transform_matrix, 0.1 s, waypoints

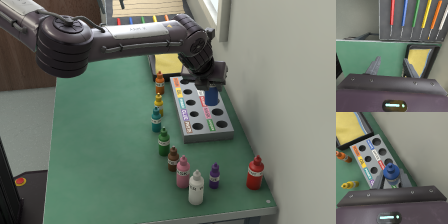R 628 -165 925, 34 47 -82, 89 -43 12, 37. L 373 332 950, 21 -1 -98, 98 0 21, 60. Base. Camera 383 -1126 1610, 10 78 -62, 99 -13 -1
right matrix: 0.296 0.894 0.337 0.628 0.773 -0.432 0.466 -0.165 0.562 0.123 -0.818 0.925; gripper: 0.037
left matrix: -0.003 0.979 0.206 0.373 1.000 0.005 -0.006 0.332 -0.007 0.206 -0.979 0.950; gripper: 0.060
base: 0.000 0.000 0.000

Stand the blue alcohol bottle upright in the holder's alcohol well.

right matrix: 0.336 0.861 0.381 0.634 0.670 -0.503 0.546 -0.116 0.662 0.072 -0.746 0.925; gripper: 0.032
left matrix: -0.003 0.979 0.206 0.373 1.000 0.004 -0.006 0.332 -0.007 0.206 -0.979 0.950
